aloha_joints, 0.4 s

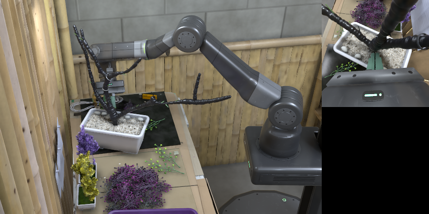R joints 13 62 40 37 97 55, 694 -67 867, -13 64 -75, 95 31 10, 2. Torso joints 371. Base. Camera 476 1307 1906, 2 -81 -59, -100 -2 0
[0.231, 1.082, 0.692, 0.643, 1.687, 0.958, 0.01, 0.371, 0.000, 0.000, 0.000]

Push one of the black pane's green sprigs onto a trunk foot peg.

[0.239, 1.098, 0.662, 0.647, 1.711, 0.962, 0.00, 0.371, 0.000, 0.000, 0.001]
